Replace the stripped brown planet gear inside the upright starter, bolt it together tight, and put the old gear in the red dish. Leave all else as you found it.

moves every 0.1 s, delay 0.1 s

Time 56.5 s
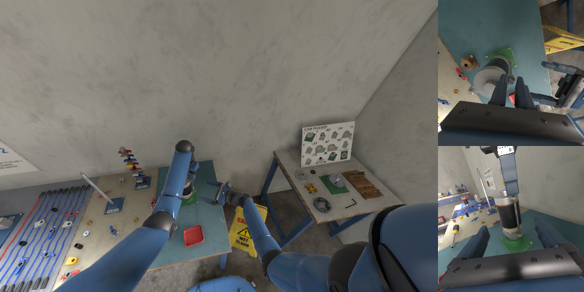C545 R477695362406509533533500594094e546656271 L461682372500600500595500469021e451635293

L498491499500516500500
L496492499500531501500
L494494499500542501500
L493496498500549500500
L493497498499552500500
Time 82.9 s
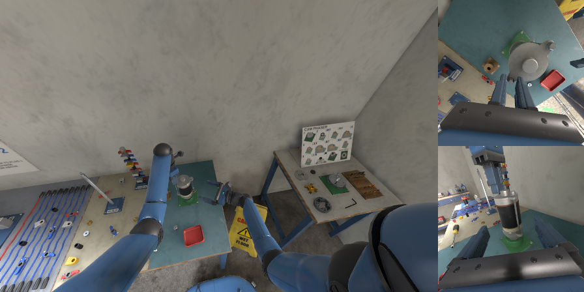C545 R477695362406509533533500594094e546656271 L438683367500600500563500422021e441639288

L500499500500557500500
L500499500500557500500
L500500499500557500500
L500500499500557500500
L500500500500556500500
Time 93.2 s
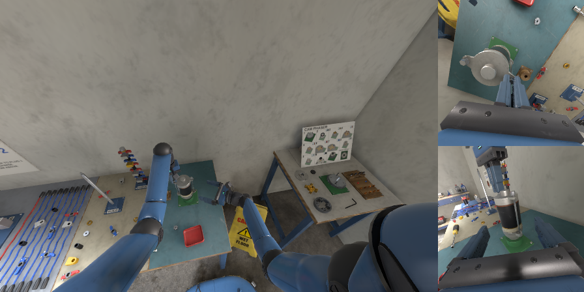C545 R477695362406509533533500594094e546656271 L438682367500600500410500457009e441638288

L500500498499442500500
L500500498499442500500
L500500498500442500500
L500500498500442500500
L500500499500442500500
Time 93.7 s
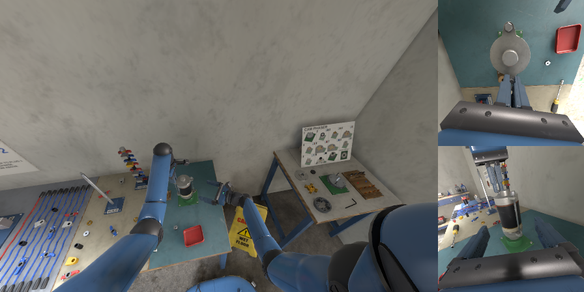C545 R477695362406509533533500594094e546656271 L438682367500600500508500400009e441639288

L500500499500442500500
L500500499500442500500
L500500499500443500500
L500500499500447500500
L500498499500467500500
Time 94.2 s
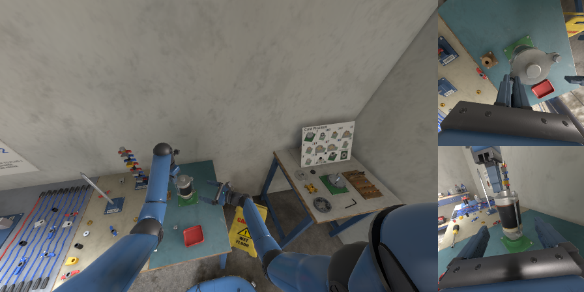C545 R477695362406509533533500594094e546656271 L438682367500600500588500452009e441639289

L500496499500489500500
hold
hold
hold
hold
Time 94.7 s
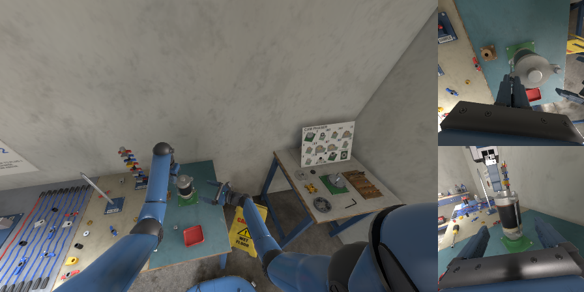C545 R477695362406509533533500594094e546656271 L438682367500600500598500479009e441639289

R495497501 L500502501
R488496503 L500503501500500500512
R478499505 L500502500
R471504506 L500500499
R469505507 L500496499
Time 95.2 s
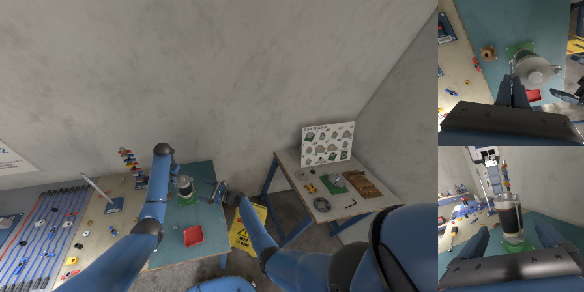C545 R470694363406509533533500594094e544656273 L438682367500600500598500479009e441639289

R470505508 L499492500500502500540
R472503508 L495490500500515500530
R474501508 L490489498500530500500
R476500508 L486491497500540500500
R478499508 L484494497500546500500
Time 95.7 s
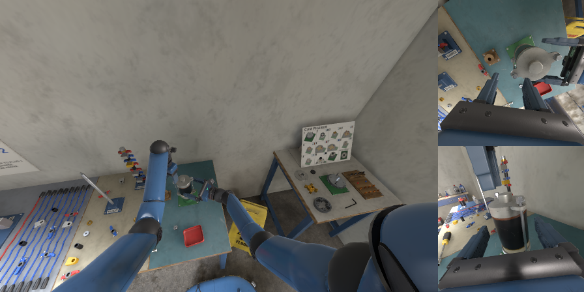C545 R454696368406509533533500594094e537652283 L435678366500600500587500450050e440638289

R481499507 L483496497500549500500
R485500505 L483498498500550500500
R492500502 L484499498500550500500
L484499497500550500500
L484499497500550500500
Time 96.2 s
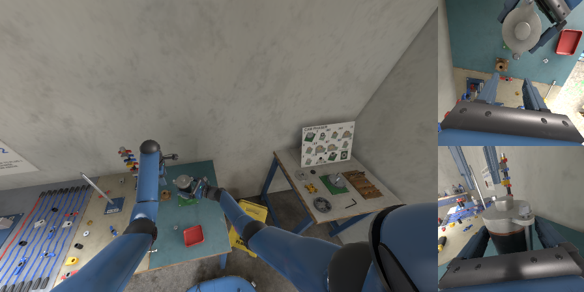C545 R446696370406509533533500594094e531647291 L426677365500600500511500401050e437638288

L484500497500550500500
L483501497500550500500
L483502497500550500500
L483503498500550501500
L484505498500548501500
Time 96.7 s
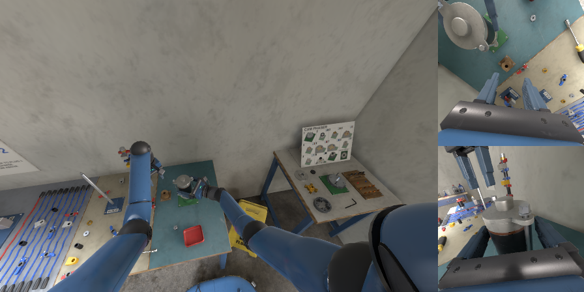C545 R446696371406509533533500594094e531648291 L417677364501600500432501427050e432638288

L487507498500539500500
L491508498500528500500
L496505499500515500500
L499501499
R500500500
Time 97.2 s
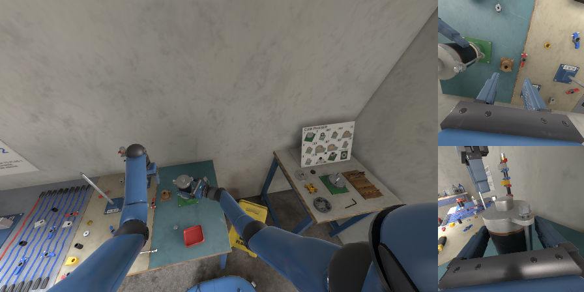C545 R446696371406509533533500594094e531648291 L411681363500600500402500481050e430638287

hold
R500499500500499500460
R500499500500499500460
R500500500500500500460
hold
R500500499500500500460
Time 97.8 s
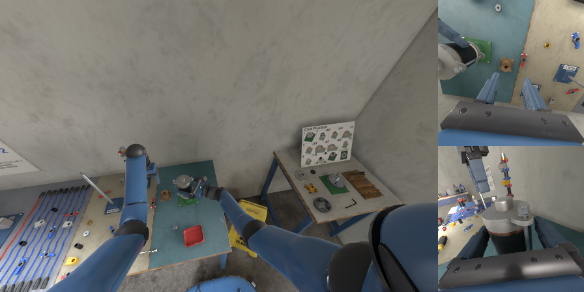C545 R446696371406509532532500595090e531647291 L411680363500600500402500481050e430638287

R500500499500500500460
R500499500500500500490
R500497500500500500490
R500493500500500500490
R500490500
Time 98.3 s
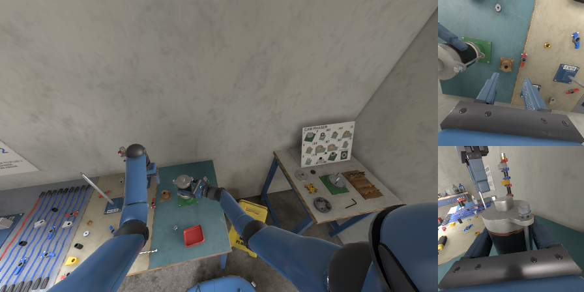C545 R446696370406509532533500595075e531647291 L411681363500600500402500481050e430638287

R500488500
hold
R500493499
hold
hold
